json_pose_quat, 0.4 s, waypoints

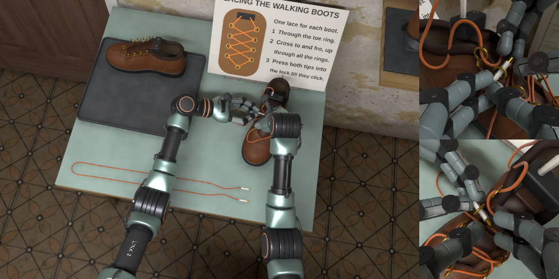R 748 13 886, 45 21 -87, 70 -68 20, 8, tips 0 -13 145, 12 12 146, -12 12 146. L 761 58 862, 34 -89 -31, -92 -39 8, 0, tips 0 6 146, 12 -4 148, -12 0 147. Base. Camera 150 20 2144, 35 11 -93, 31 -95 1
{"right": {"position": [0.748, 0.013, 0.886], "rotation": [0.004, -0.880, -0.398, -0.258], "gripper": 0.008, "thumb": [0.000, -0.013, 0.145], "index": [0.012, 0.012, 0.146], "middle": [-0.012, 0.012, 0.146]}, "left": {"position": [0.761, 0.058, 0.862], "rotation": [0.352, 0.686, -0.429, 0.470], "gripper": 0.000, "thumb": [0.000, 0.006, 0.146], "index": [0.012, -0.004, 0.148], "middle": [-0.012, 0.000, 0.147]}, "base": [0.000, 0.000, 0.000]}

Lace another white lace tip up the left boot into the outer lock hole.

{"right": {"position": [0.749, 0.016, 0.882], "rotation": [-0.002, -0.881, -0.396, -0.260], "index": [0.012, 0.013, 0.146], "middle": [-0.012, 0.011, 0.146]}, "left": {"position": [0.761, 0.057, 0.863], "rotation": [0.353, 0.686, -0.429, 0.470], "thumb": [0.000, -0.001, 0.143], "index": [0.012, 0.002, 0.145], "middle": [-0.012, 0.003, 0.145]}, "base": [0.000, 0.000, -0.001]}
